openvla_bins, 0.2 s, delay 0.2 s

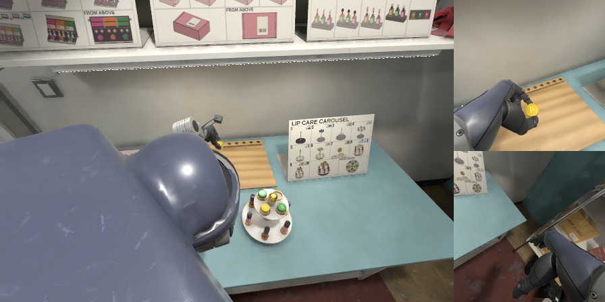R 452 281 299, 0 71 70, 89 -31 32, 96, tips 15 -12 123, 21 106 124, 4 106 125, -13 107 122, -28 104 102. L -35 -33 838, 46 59 66, 11 70 -70, 15, tips 15 -25 124, 16 -65 125, 6 -45 63, -10 -42 56, -22 -42 51. Base. Head 63 45. Camera 788, 0 -71 -71

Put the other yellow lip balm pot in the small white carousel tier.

128 128 128 128 128 128 255 128 128 128 128 128 128 128 128 128 128 128 128 128 128 128 156 145 112 127 160 159 0 128 128 128 128 128 128 128 128 128 128 128 128 128 128 128 128 128 128 128 128
